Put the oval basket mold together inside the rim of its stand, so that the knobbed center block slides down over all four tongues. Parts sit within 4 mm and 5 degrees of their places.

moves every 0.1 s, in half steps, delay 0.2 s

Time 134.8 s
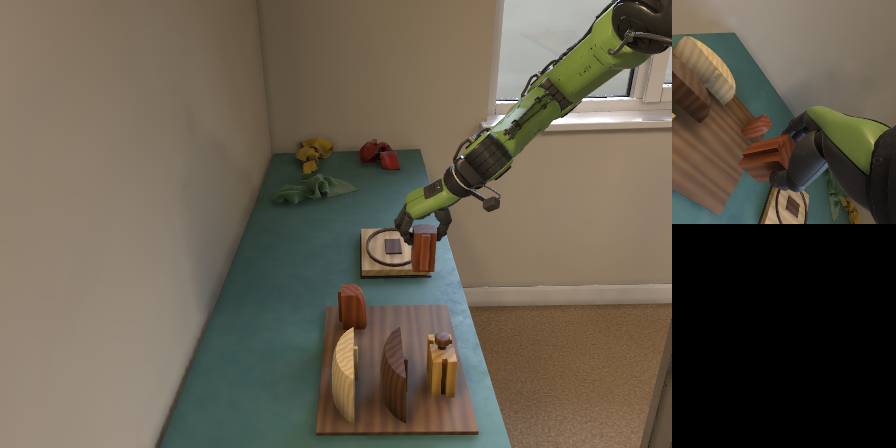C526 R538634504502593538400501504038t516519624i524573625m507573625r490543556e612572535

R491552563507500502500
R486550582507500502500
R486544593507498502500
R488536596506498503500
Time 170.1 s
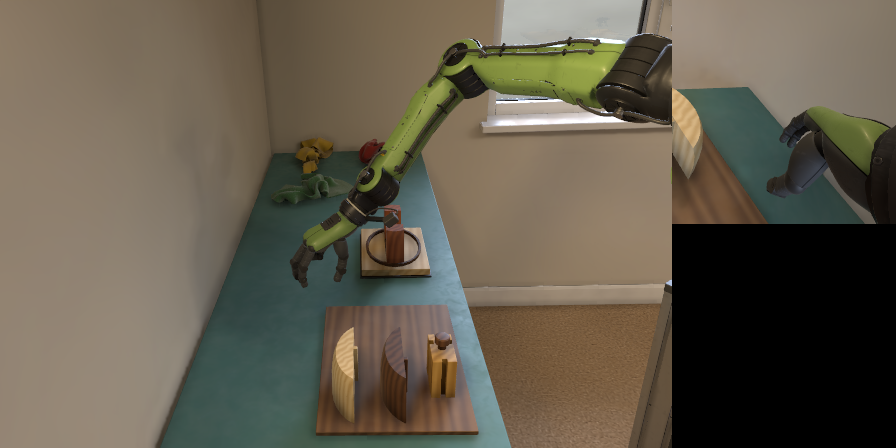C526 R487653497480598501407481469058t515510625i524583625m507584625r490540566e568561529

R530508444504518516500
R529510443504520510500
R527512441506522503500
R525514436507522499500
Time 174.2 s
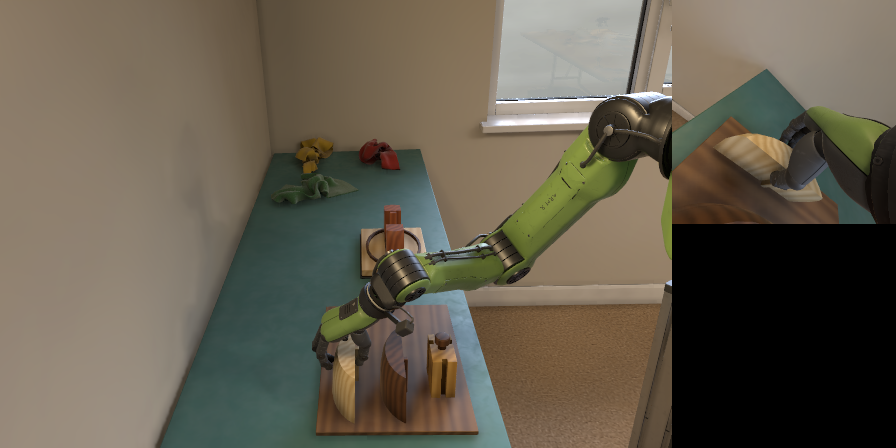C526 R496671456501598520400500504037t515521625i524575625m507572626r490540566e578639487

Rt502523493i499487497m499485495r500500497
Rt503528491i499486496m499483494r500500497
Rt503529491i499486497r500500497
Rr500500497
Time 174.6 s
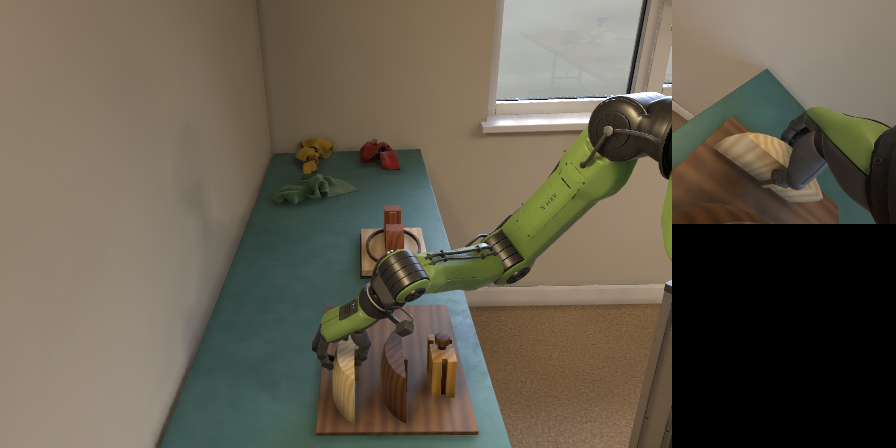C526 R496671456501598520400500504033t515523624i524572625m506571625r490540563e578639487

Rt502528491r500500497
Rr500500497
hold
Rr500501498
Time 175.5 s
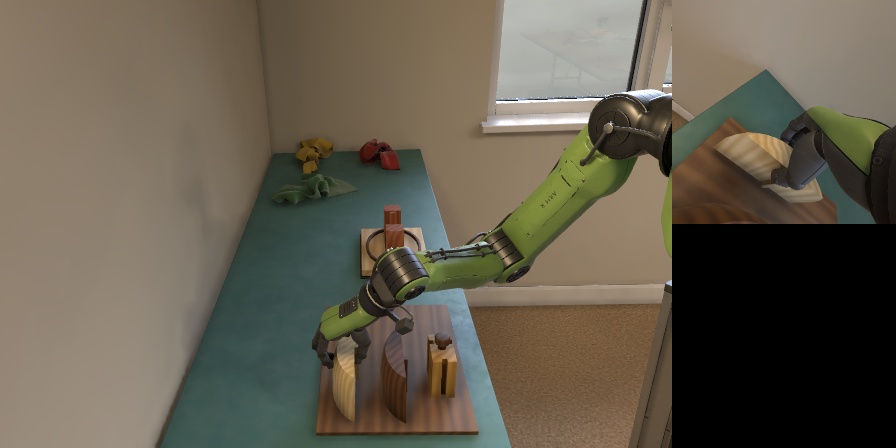C526 R496668456501598520400500504032t515524624i524571625m506571625r490542557e578636487

R507452475r500501499e493456493
R505456473e495456491
R505464473e497458491
R505464473e497458491
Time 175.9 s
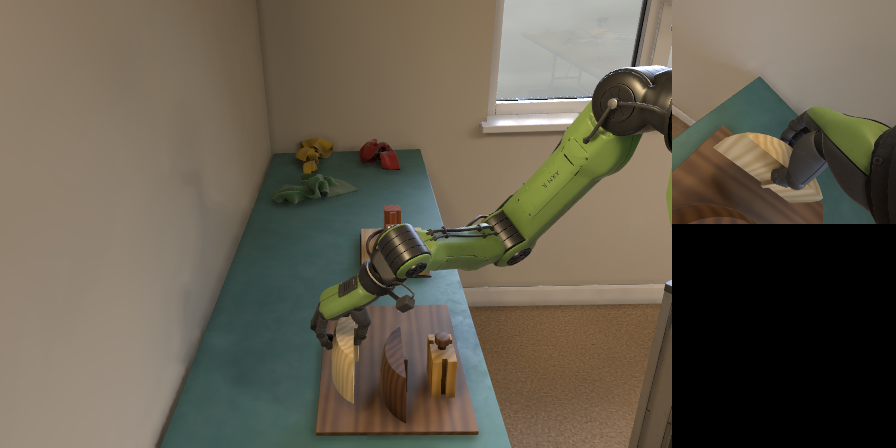C526 R496656456501598521400500504032t515524624i524571625m506571625r490543556e578626487

R507466472e497458491
R507462472e497458491
R507464472e497458491
R505464473e497458491
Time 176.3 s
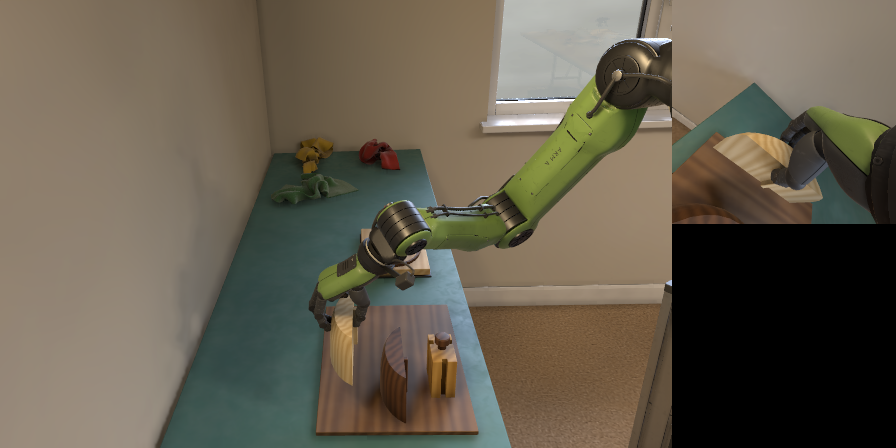C526 R496647456501598521400500504032t515524624i524571625m506571625r490543556e578616487

R505464473e497458491
R507464472e497458491
R507464472e497458491
R507468472e497458491
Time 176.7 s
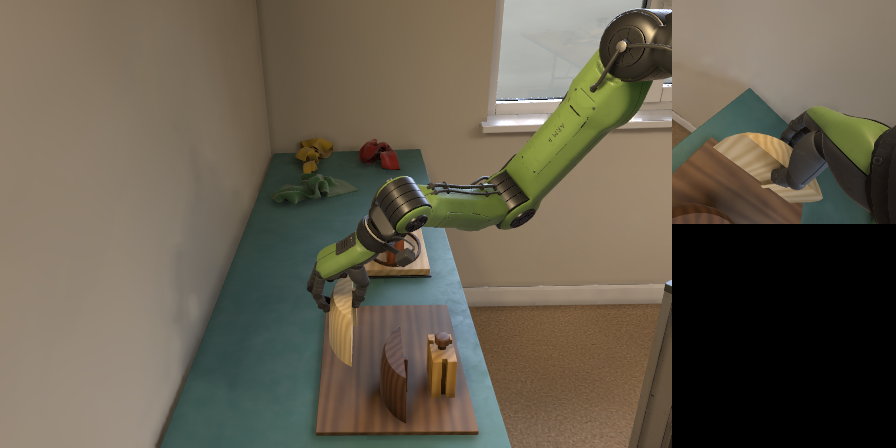C526 R496637456501598521400500504032t515524624i524571625m506571625r490543556e578606487

R507476472e500460492
R507488469e500472492
R507500469e499488490
hold
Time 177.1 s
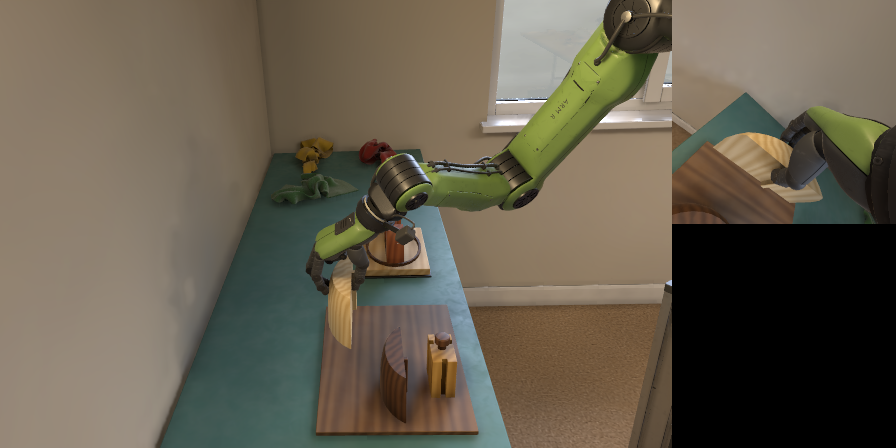C526 R496629456501598520400500504032t515524624i524571625m506571625r490543556e578598487

hold
hold
B500500490
B500500473
R508508473501502501500 B500500458
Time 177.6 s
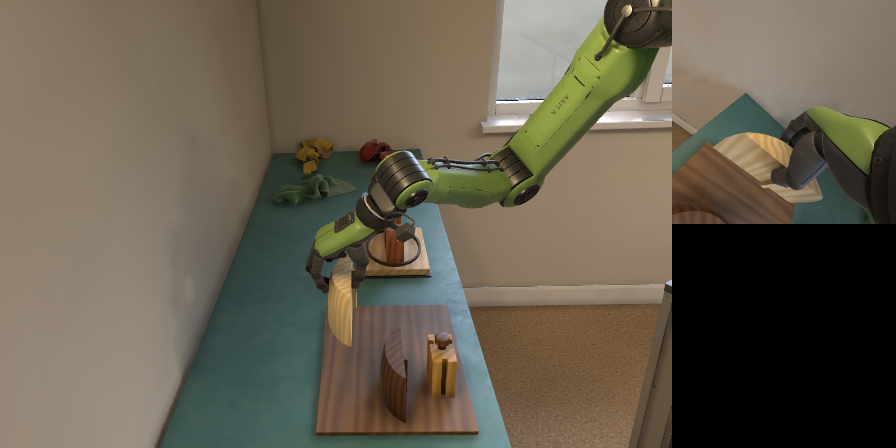C526 R496629456501598520400500504032t515524624i524571625m506571625r490543556e579597488

B500500454
B500500462
B500500479
hold
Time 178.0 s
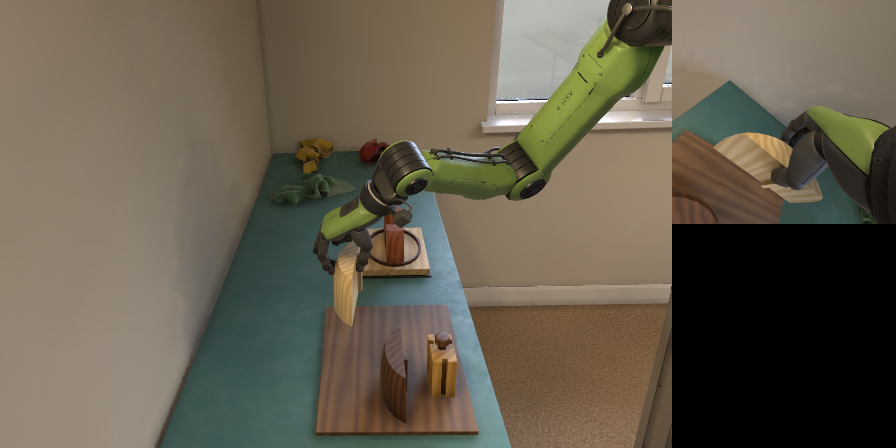C526 R500629475504598520401500517032t515524624i524571625m506571625r490543556e586597497

R498510463
hold
R502510470
hold
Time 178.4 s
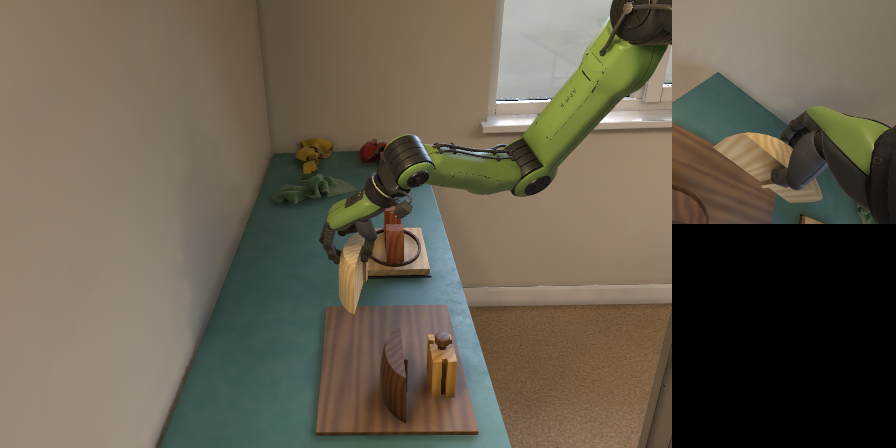C526 R501629478504598520402500519032t515524624i524571625m506571625r490543556e587597497

hold
hold
Rt501528491i498486496m500484495
hold
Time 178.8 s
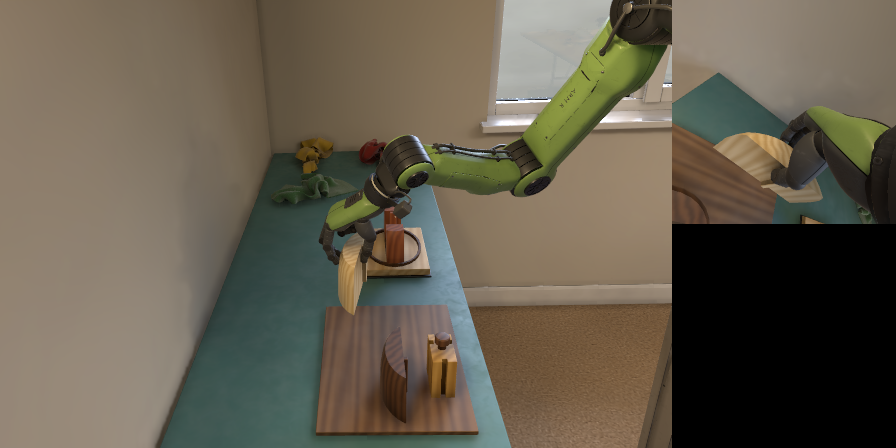C526 R501629478504598520402500519032t515524624i524571625m506571625r490543556e587597497

R504512472
R503522489503500503500
R504538510505500506500
R507550537508498512500
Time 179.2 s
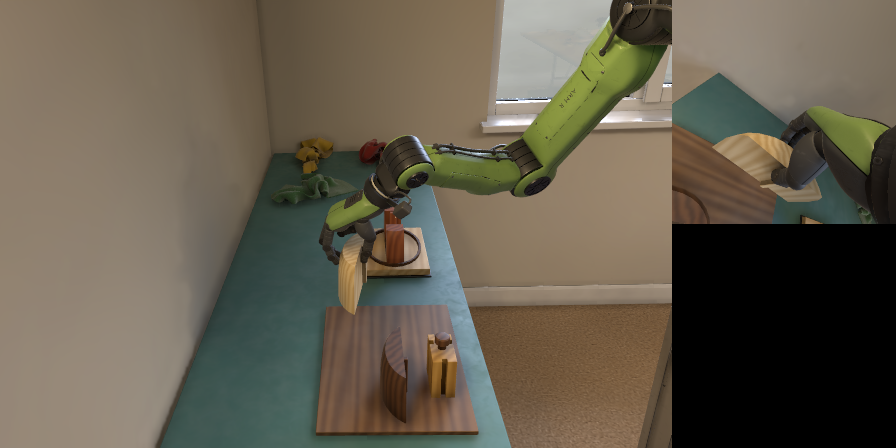C526 R501629478504598520402500519032t515523624i523571625m506571626r490543556e588597498

R512558560509498513500
R517556574509496513500
R520552580509494513500
R521546584508494512500
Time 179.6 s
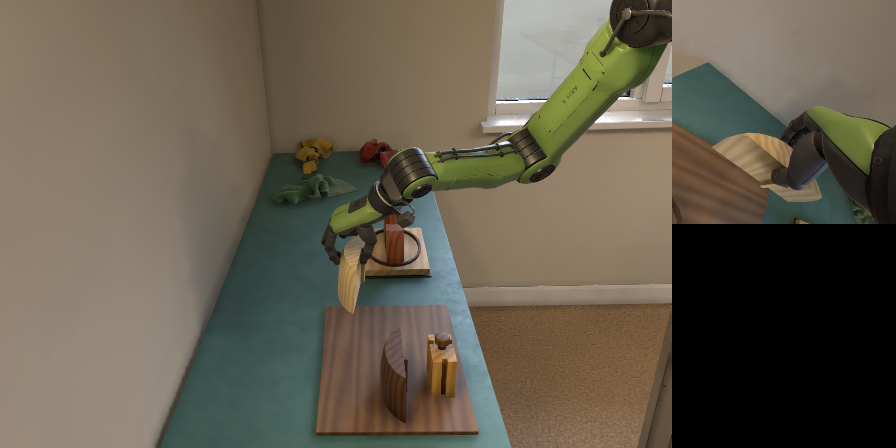C526 R501638493496597525402492517032t514523624i523571625m507571626r490543556e595591513

R525540589507494510500
R527532593504494507500
R528522597501494507500
R529512601501494504500
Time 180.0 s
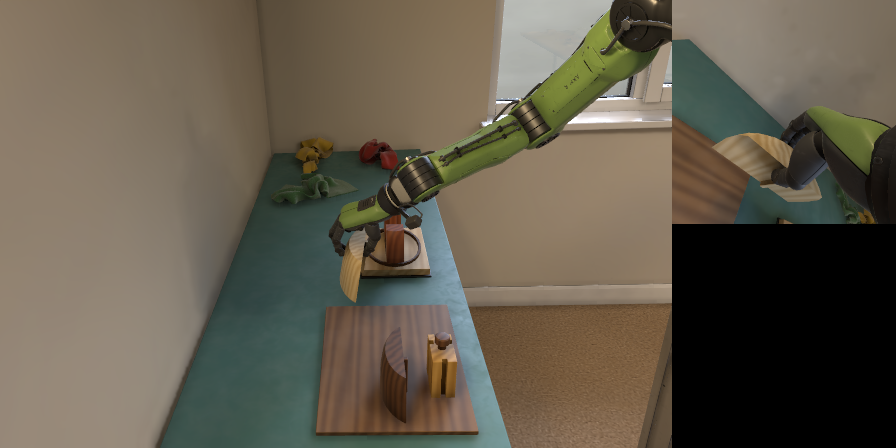C526 R504645515488595529402484511032t514523624i523571625m507571626r490543556e600577528

R531504603500494503500
R532494602499496499500
R533486600497496497500
R536480600496496496500
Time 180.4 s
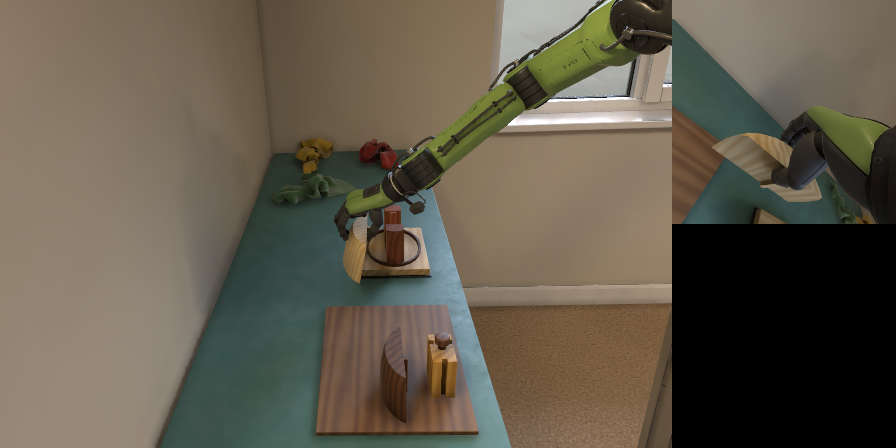C526 R506647538485595528402482507032t514523624i523571625m507571626r490543556e598560538

R539474598496496493500
R545466595497498491500
R551460589498498489500
R555452582496498487500
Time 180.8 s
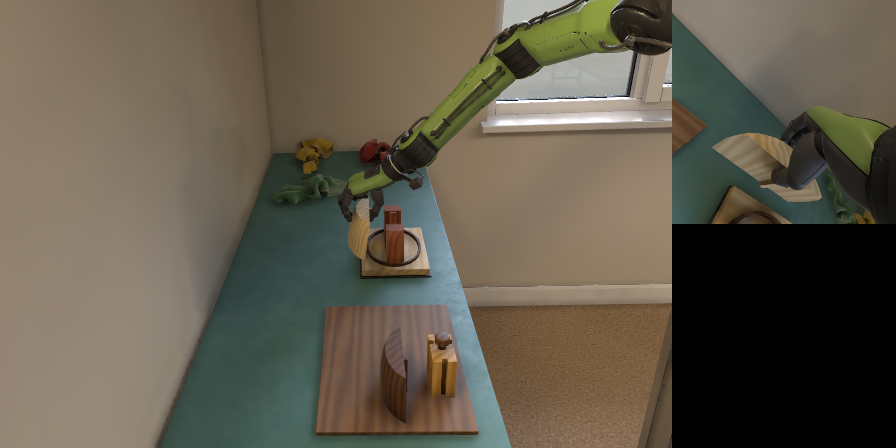C526 R510645561489596524401487504032t514523624i523571625m507571626r490543556e593547542

R558446574496498487500
R556446557498500489500
R548450534499500490500
R538458508500500494500
